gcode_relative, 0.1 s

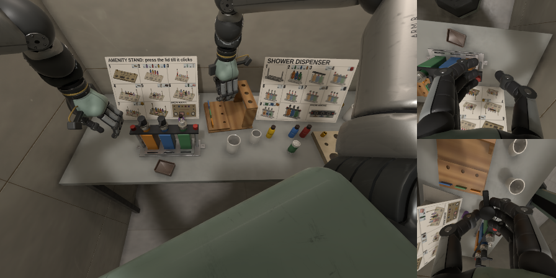R 548 -296 247, 0 1 -100, -100 -2 0, 19, tips 0 -18 144, 23 14 146, 0 18 147, -23 8 144. L 556 118 254, 1 0 -100, 40 92 1, 30, tips 0 25 145, 23 -23 147, 0 -23 147, -23 -23 147. Base. Head -26 55. Camera 121 -32 667, 51 -25 -82, -43 -90 0

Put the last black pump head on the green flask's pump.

T1 G91 G1 X0.2 Y10.1 Z0.4 A0.3 B0.5 C-6.8 S3.6
T1 M100 (thumb) 0.0 1.1 -1.0
T1 M100 (ring) 0.0 -1.3 -0.7
T2 G91 G1 X0.0 Y0.0 Z0.0 A0.0 B0.0 C0.0 S29.9
